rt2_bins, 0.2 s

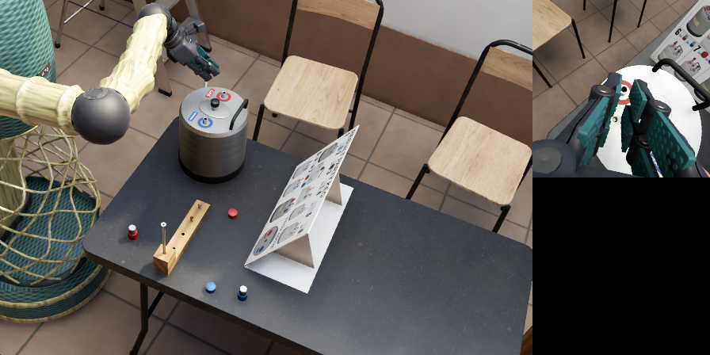R 598 214 314, 58 29 -76, 45 -90 0, 12. Camera 1081 -1120 1535, -13 64 -76, 94 31 10

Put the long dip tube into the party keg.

0 141 132 128 128 128 128 255
